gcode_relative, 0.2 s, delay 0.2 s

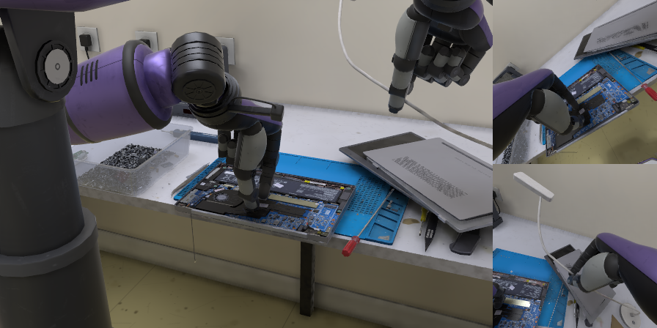R 626 -287 237, 2 30 -95, 98 -21 -5, 0, tips 23 71 217, 30 92 219, 11 79 110, -18 75 98, -39 73 89. L 514 -48 43, 1 0 -100, -100 1 -1, 9, tips 27 -57 216, 28 -107 218, 12 -77 115, -17 -73 102, -38 -72 93. Camera -357 -435 577, 81 38 -44, 41 -91 -3

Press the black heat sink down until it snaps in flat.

T2 G91 G1 X0.0 Y0.0 Z0.0 A0.0 B0.0 C0.0 S0.0
T2 M100 (thumb) 0.1 -2.0 -0.2
T2 M100 (index) 1.0 2.6 -0.5
T2 M100 (middle) 0.0 -0.9 -2.3
T2 M100 (ring) 0.8 -0.1 -2.0
T2 M100 (little) -1.0 -1.0 -1.1
